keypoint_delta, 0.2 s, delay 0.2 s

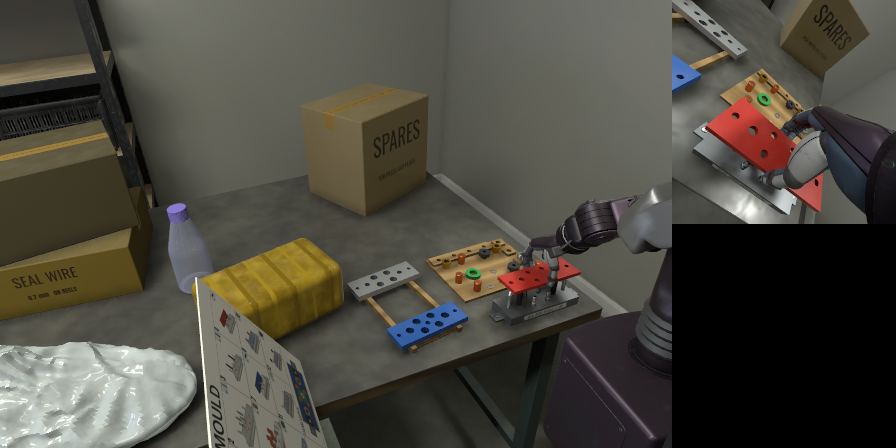R 391 650 817, 0 100 0, -35 0 94, 52, tips 13 7 105, 20 71 106, 6 71 105, -9 36 47, -18 35 42. Base. Camera 741, -4 52 85, 100 7 0

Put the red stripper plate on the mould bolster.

R502507501495500513505501485t503539489i498480497m499479495r500500500l500500500 B500500500
